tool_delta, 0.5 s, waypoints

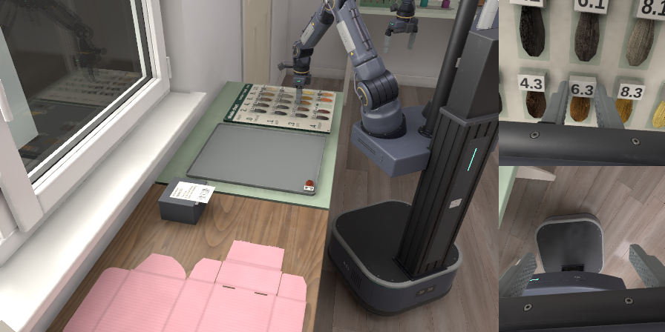R 627 574 1680, 0 100 0, 94 0 35, 110. L 215 780 1625, -1 100 0, 23 0 97, 29. Base. Camera 815, 0 58 82, 100 0 0

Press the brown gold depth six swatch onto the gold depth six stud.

R500500500500500500500 L498498504500499500490 B500500500
